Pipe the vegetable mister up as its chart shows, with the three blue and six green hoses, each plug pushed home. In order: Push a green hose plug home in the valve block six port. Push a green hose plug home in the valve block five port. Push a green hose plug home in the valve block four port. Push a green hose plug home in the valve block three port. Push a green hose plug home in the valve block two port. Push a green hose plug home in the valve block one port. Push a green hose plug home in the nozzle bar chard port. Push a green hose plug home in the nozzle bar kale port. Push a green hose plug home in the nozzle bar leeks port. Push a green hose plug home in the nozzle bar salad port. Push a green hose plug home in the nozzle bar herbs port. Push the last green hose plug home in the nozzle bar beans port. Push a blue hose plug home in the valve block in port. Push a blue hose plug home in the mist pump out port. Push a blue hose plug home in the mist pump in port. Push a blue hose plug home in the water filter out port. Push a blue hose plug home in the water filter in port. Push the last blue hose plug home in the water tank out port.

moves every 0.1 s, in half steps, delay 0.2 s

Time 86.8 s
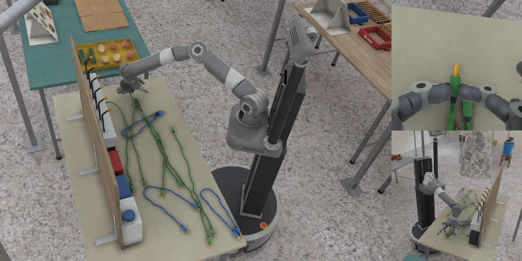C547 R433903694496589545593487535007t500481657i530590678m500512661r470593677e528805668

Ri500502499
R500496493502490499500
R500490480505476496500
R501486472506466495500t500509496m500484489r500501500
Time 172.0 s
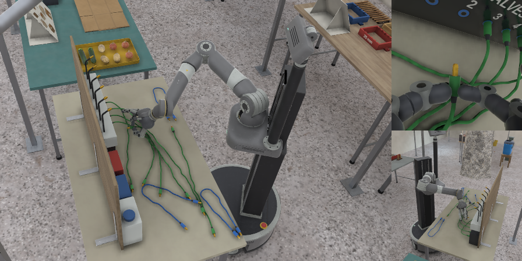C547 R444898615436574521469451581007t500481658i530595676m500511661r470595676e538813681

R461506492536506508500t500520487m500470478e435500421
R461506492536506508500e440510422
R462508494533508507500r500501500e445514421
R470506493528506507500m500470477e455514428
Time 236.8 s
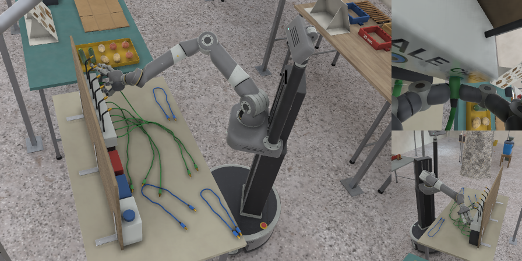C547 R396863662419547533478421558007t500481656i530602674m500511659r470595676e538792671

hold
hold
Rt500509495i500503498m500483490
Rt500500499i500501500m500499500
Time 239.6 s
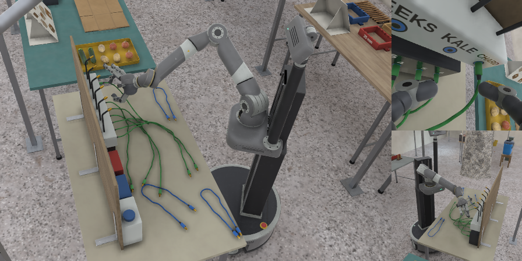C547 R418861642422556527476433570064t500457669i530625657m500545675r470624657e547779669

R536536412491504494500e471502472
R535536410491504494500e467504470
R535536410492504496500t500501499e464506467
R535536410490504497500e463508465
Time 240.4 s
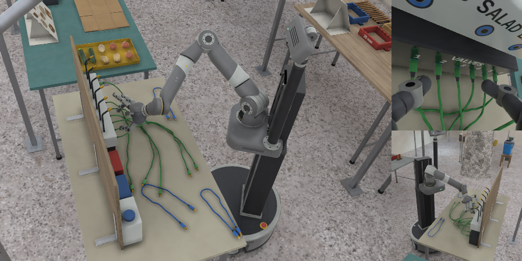C547 R433876605426563524478443579070t500452675i530625657m500546676r470624657e535781657

R532534410490504497500e460516450
R533534412492504496500e460518448
R532536410492504496500e462522444
R526534409490504497500e462524441
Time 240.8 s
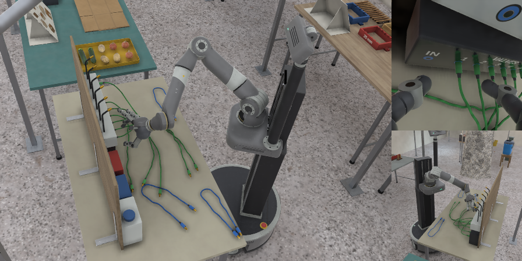C547 R440884585428566522479450584070t500452675i530625657m500546676r470624657e526784647

R524532409490502497500e464528440
R521532409490502497500e466530436
R519534410490504497500e469532433
R519532413492504499500e473532435
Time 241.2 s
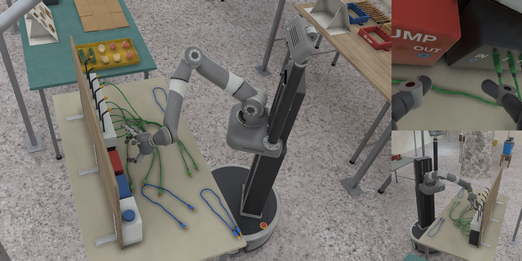C547 R446892565430569519480456588070t500452675i530625657m500545676r470624657e517789633

R517526427493502498500e480528447
R510516450494500499500
R505510474
R503504490
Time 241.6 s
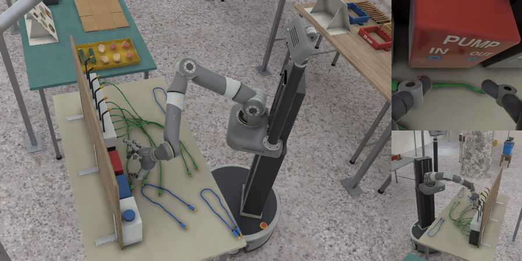C547 R450898547431571517482461591070t500452675i530625657m500545676r470624657e511796619

hold
hold
R491506504
R482512506
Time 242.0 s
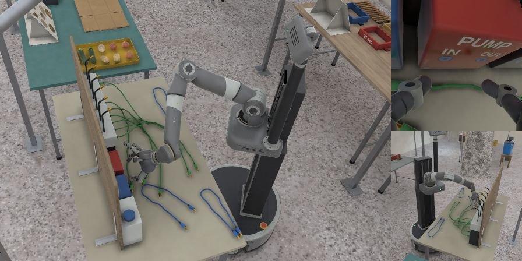C547 R450899545431571516482462591070t500452675i530625657m500545676r470624657e510797616

R474518509
R473522508
R482524506e491526504
R494524502e492524503
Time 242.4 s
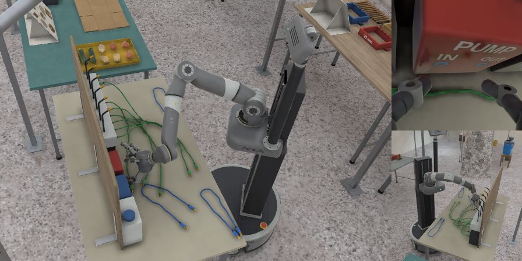C547 R446902546431571516482462591070t500452675i530625657m500546676r470624657e510800617

R497518502
R498512501t500499500
R509512506500502500500
R523510513
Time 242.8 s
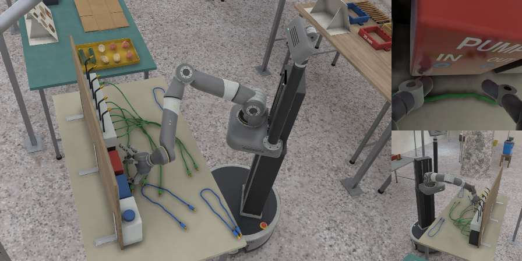C547 R445906546431571515481463591068t500454674i530625657m500546676r470624657e508804618

R540510520t500497501
R552510525t500496501e506486511
R555508526t500495501e506488511
R555508526t500494501e506488508
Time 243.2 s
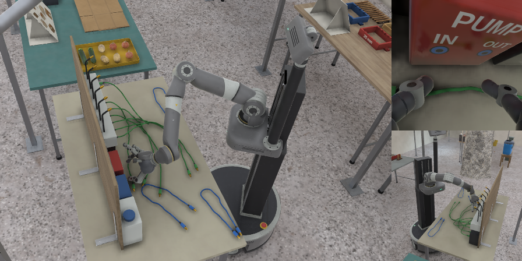C547 R450906549431571515483464592067t500455674i530625657m500546676r470624657e509802619

R555508526
R556508527t500494501
R555508526
R557510525t500494500e505488504
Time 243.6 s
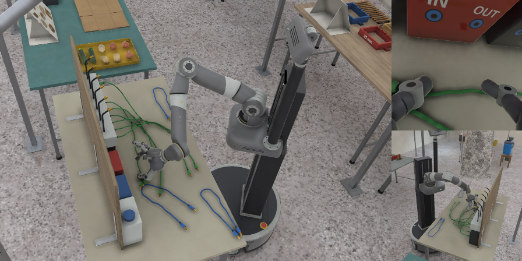C547 R461906554430570515483464592068t500454674i530625657m500546676r470624657e511798622

R557510525e504490502
R556510527e506486498
R556508527t500494501e506486498
R555506526e506488495
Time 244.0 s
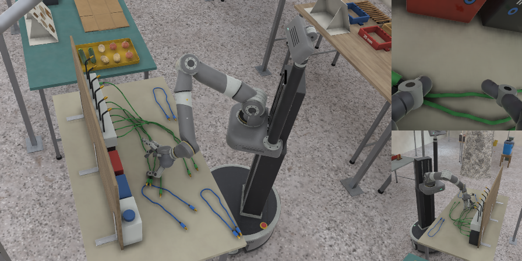C547 R473906559430570514483464592069t500453674i530625657m500546676r470624657e513794624

R543500520e506484495
R528488514e510478497
R512462506e521464504
R503440500t500499500e531450511
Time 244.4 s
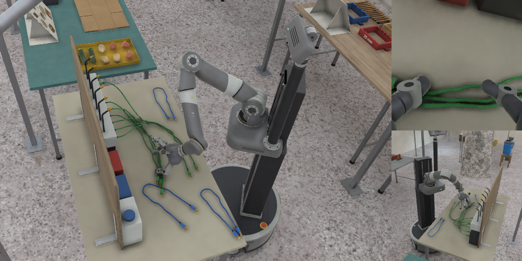C547 R482905564431571515483464592073t500450675i530625657m500546676r470624657e515791625

R500440500t500503499e531452511
R500454500t500504499e524464509
R497474500
hold
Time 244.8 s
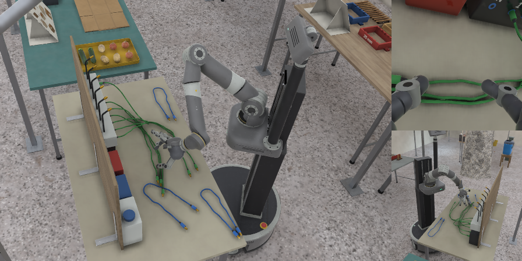C547 R483894564431571516482463591073t500449675i530625657m500546676r470624657e520782627

R500500500
Rt500501500
Rt500505495m500496494
R498502504500496497500t500505499i500499501m500495499
R496504508501490494500t500514497i500495504m500481496r500495504
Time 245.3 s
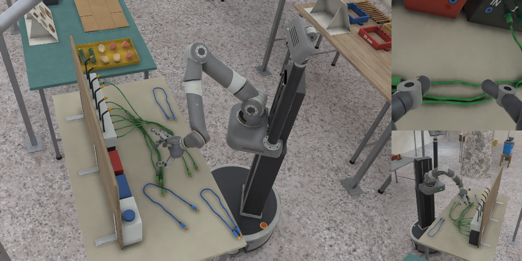C547 R483892564431571516482463591071t500451674i530625657m500546676r470624657e522779628

R494506515501482492500t500503496i500501500m500498498r500500499
R492508519504476489500t500510497i500497502m500486495r500497502e513516570
R491506522505472486500t500495498i500503498m500508497r500503498e519520581
R490506523505468486500t500502499i500500501m500498499r500501500
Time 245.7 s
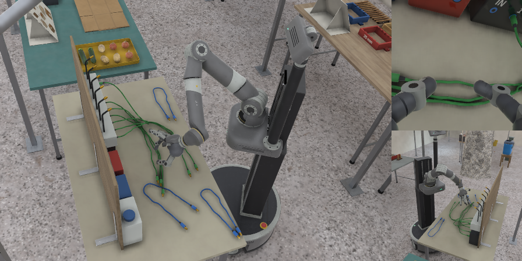C547 R482893565433574511474463589048t500461671i530622659m500533672r470622659e523780634

R490502523507468487500t500510496i500494505m500486495r500495504
R490502523507468487500t500498500i500500499m500502499r500499500
R489506521507468487500t500493499i500503497m500511500r500502498e527516562
R490510523509470488500e522520551
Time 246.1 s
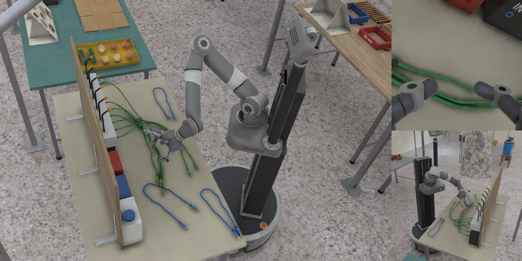C547 R480894570440580501451462578042t500464668i530622659m500530669r470622659e528783650

R491514522510470490500
R492518519508472491500
R492516516505480494500t500499500m500501500
R496512511505488496500
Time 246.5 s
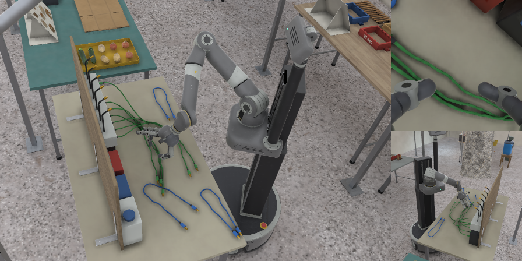C547 R479896574448585494430462561058t500459666i530625657m500540669r470624657e533786661

hold
R500502500
Rt500499500
hold
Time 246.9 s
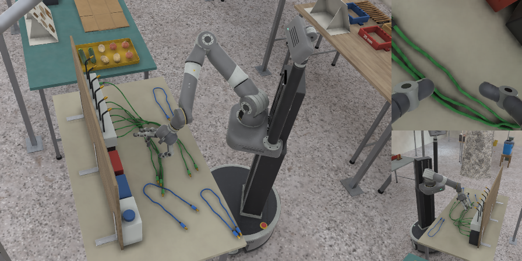C547 R478899577451587491423462552059t500458667i530625657m500541669r470625657e534788664

R499500498
R492508493
R486516488
R477524483e473528491
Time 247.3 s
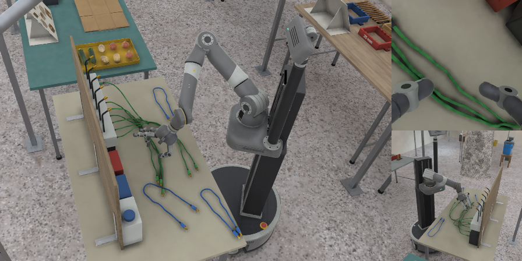C547 R477899576451587491423462552060t500457667i530625657m500541669r470625657e534788664

R475528481e469534486
R482530486e474530489
R492526493e484524495
R499520498
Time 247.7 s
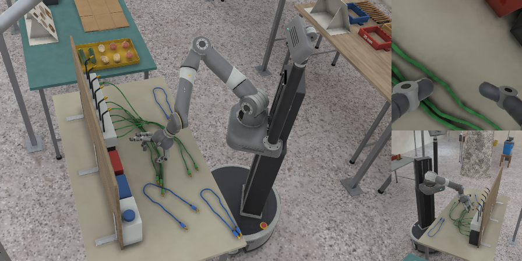C547 R472905573452587492423462552060t500457667i530625657m500541669r470625657e529793661

R503514500
R512508506
R524508509
R540506512t500497502e510496513
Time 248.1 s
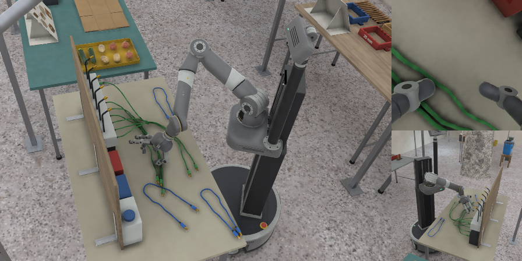C547 R473908572452587491423463552057t500460665i530625657m500541669r470625657e526797660

R551504514t500495503e513494517
R555502516t500494503e515492516
R555500516t500493503e515490513
R544494512t500492502
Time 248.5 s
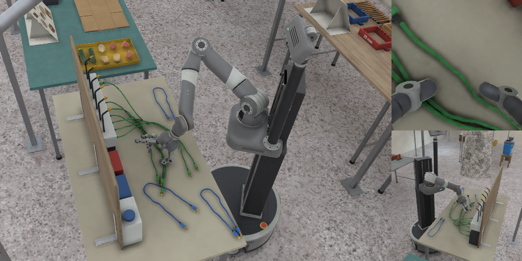C547 R482908575451587491423462552056t500461666i530625657m500541669r470624657e529795663

R528482507
R510458503502498499500t500494501e526460501
R500440500t500498500e536448500
R498442501t500502499e536450498
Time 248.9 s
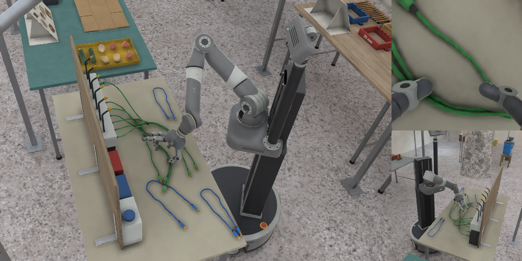C547 R489905577451587491423462552063t500455668i530625657m500541669r470624657e532792665

R500454500t500504499e529462498
R499474498
hold
hold
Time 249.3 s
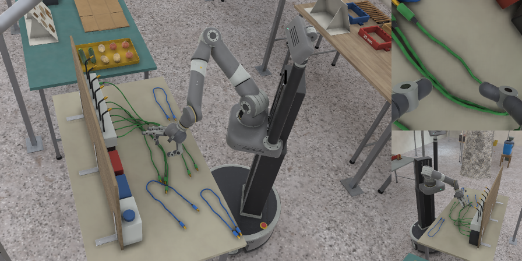C547 R489894577452587491423462551062t500455668i530625657m500541669r470624657e539782665

hold
R499498496499496498500t500503497m500496494
R497494492500488497500t500512490m500488491
R495490486499480496500m500488492
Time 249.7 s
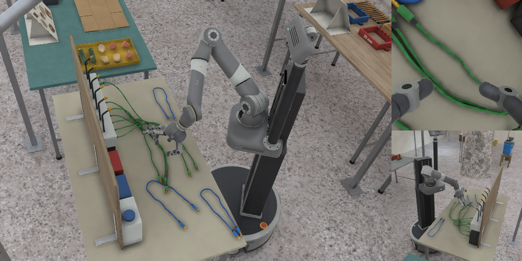C547 R488894576452587491423463551060t500457667i530625657m500540669r470624657e540781664

R496486478500472493500t500508494m500490496
R493486475500466490500t500504498m500494499e503518520
R492488473500466490500m500495500e497528520
R491492474498466491500t500503501m500497500
